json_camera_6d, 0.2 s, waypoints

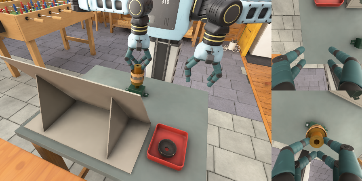R 8 -111 642, -3 77 64, -100 -3 -2, 26, tips 18 -21 131, 19 21 131, -19 6 126, -19 -6 126. L 232 -44 551, -3 78 62, -93 -25 27, 56, tips 19 36 131, 19 -37 131, -19 -36 131, -19 37 131. Base. Camera 458, 3 -78 -63
{"right": {"position": [0.008, -0.111, 0.642], "rotation": [-0.005, 0.637, -0.770, -0.999, -0.028, -0.016], "gripper": 0.026, "thumb": [0.018, -0.021, 0.131], "index": [0.019, 0.021, 0.131], "middle": [-0.019, 0.006, 0.126], "ring": [-0.019, -0.006, 0.126]}, "left": {"position": [0.232, -0.044, 0.551], "rotation": [-0.370, 0.571, -0.733, -0.929, -0.254, 0.270], "gripper": 0.056, "thumb": [0.019, 0.036, 0.131], "index": [0.019, -0.037, 0.131], "middle": [-0.019, -0.036, 0.131], "ring": [-0.019, 0.037, 0.131]}, "base": [0.000, 0.000, 0.000]}

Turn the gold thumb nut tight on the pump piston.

{"right": {"position": [0.020, -0.107, 0.637], "rotation": [-0.626, 0.476, -0.618, -0.779, -0.416, 0.469], "gripper": 0.011, "thumb": [0.019, -0.006, 0.125], "index": [0.019, -0.002, 0.122], "middle": [-0.019, 0.000, 0.123], "ring": [-0.019, 0.000, 0.122]}, "left": {"position": [0.232, -0.044, 0.551], "rotation": [-0.365, 0.579, -0.729, -0.930, -0.254, 0.265], "gripper": 0.058, "thumb": [0.019, 0.036, 0.131], "index": [0.019, -0.037, 0.131], "middle": [-0.019, -0.037, 0.131], "ring": [-0.019, 0.037, 0.131]}, "base": [0.000, 0.000, -0.001]}
